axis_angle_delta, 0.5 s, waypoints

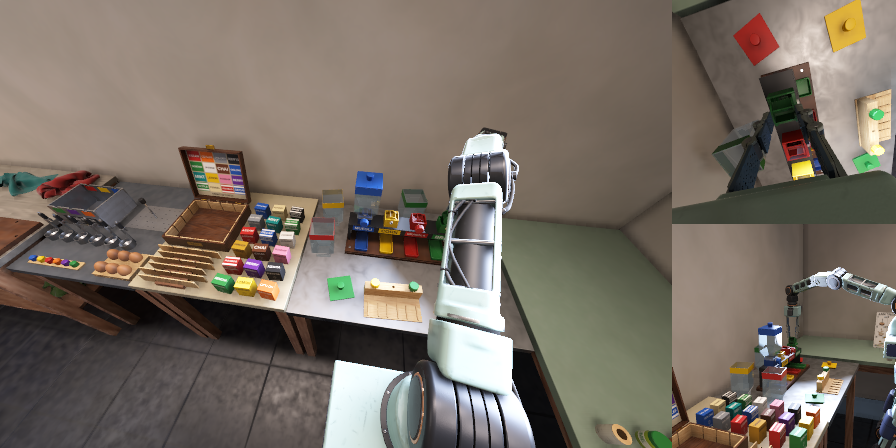R 679 -201 234, 0 0 -100, -100 0 0, 39. Base. Camera -2 147 832, 67 10 -74, 15 -99 0

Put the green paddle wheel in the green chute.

position: 0.0 0.0 -1.2; rotation: -0.06 -0.99 -0.14 0.1; gripper: 3.2
